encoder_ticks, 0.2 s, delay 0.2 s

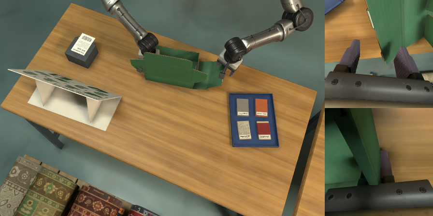R joints 57 22 -104 85 58 -64 61, 442 -84 26, 1 0 -100, 22 -97 0, 10. L joints 4 44 -29 117 43 -93 27, 356 279 112, 0 -8 -100, -21 -97 7, 65. Torso joints 499. Base. Camera 1174 362 1449, -35 -18 -92, -44 90 -1
2699,2303,866,3019,2711,1323,2747,10,2097,2545,1721,3379,2542,994,2352,65,499,0,0,2048

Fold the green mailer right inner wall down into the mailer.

2702,2303,858,3019,2716,1329,2749,8,2021,2565,1820,3373,2571,1037,2470,65,499,0,0,2048
